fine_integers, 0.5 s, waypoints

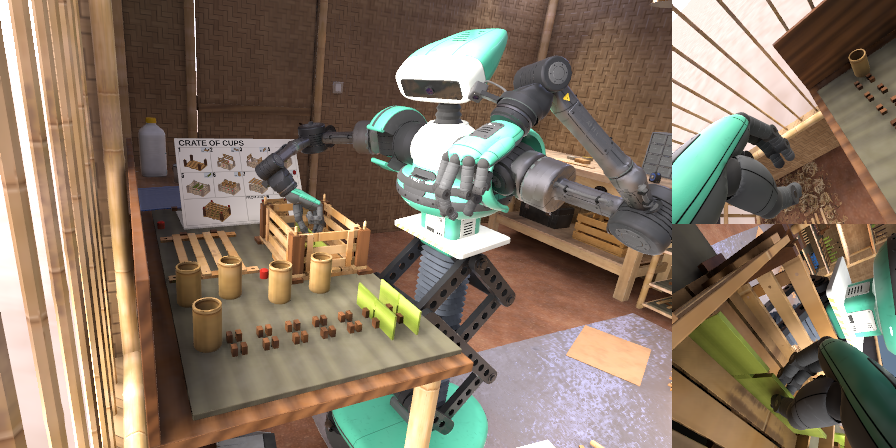R 338 -177 77, 3 40 -92, -100 8 0, 0, tips 16 41 124, 22 56 123, 5 57 126, -10 40 66, -21 39 60. L 385 406 335, 0 0 -100, -100 1 0, 24, tips 15 -27 125, 23 -67 125, 6 -66 125, -10 -40 66, -21 -39 59. Base. Camera 870 859 512, -48 -81 -32, -87 49 8
33760,-17680,7659,-19107,20634,3982,4,1599,4147,12382,2189,5634,12260,464,5669,12650,-994,3978,6638,-2149,3888,5985,38519,40553,33530,22067,-22352,-60,2425,1500,-2709,12462,2347,-6657,12515,602,-6612,12511,-1008,-3977,6615,-2108,-3884,5943,0,0,0

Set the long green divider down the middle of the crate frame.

33760,-17680,7859,-19107,20634,3980,400,1580,3890,12414,2212,5894,12260,462,5940,12650,-1001,4031,6616,-2069,3861,5987,38532,40616,33505,22068,-22352,-60,2410,1491,-2720,12461,2341,-6575,12473,604,-6616,12508,-1017,-3995,6649,-2075,-3885,5946,-18,-20,0
